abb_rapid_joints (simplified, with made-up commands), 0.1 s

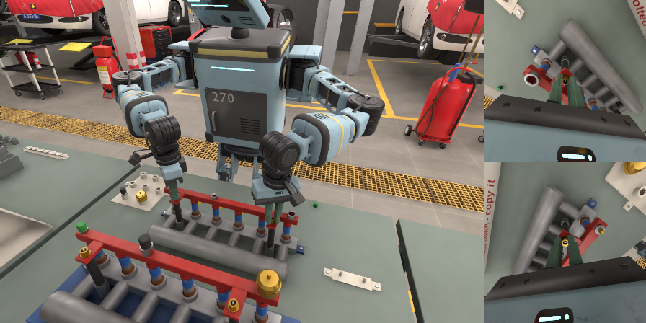R joints 99 10 -96 69 91 -84 -75, 530 -37 1000, 0 0 -100, -73 -69 0, 12. L joints 93 41 -86 82 -95 88 71, 533 264 998, 0 0 -100, 50 -87 1, 12. Torso joints 508. Base. Camera 1019 341 1486, -80 -27 -54, -32 95 0
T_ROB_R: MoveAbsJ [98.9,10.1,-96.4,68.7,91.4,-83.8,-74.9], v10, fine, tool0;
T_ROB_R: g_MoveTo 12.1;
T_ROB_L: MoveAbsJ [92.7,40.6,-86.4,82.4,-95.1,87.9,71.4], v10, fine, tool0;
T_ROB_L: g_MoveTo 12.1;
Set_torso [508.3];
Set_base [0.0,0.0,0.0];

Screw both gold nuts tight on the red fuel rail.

T_ROB_R: MoveAbsJ [98.6,10.0,-96.1,68.9,90.7,-83.9,-46.1], v20, fine, tool0;
T_ROB_R: g_MoveTo 0.0;
T_ROB_L: MoveAbsJ [93.4,40.8,-87.3,82.8,-94.6,87.2,43.2], v40, fine, tool0;
T_ROB_L: g_MoveTo 0.1;
Set_base [0.0,0.2,0.0];
